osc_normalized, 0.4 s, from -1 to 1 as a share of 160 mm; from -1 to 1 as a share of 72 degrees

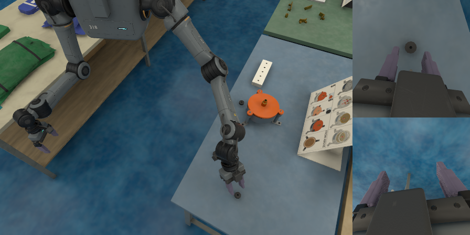R 483 -325 30, 9 11 -99, -99 -9 -9, 94. L 599 617 57, 42 32 -85, 61 -79 0, 46. Base. Camera 891 449 1041, -53 -12 -84, -15 99 -5

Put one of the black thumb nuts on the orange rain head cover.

[0.000, 0.000, 0.000, 0.000, 0.000, 0.000, -1.00, 0.084, 0.066, -0.179, -0.001, -0.001, -0.097, 0.02, 0.000, 0.000, 0.000]
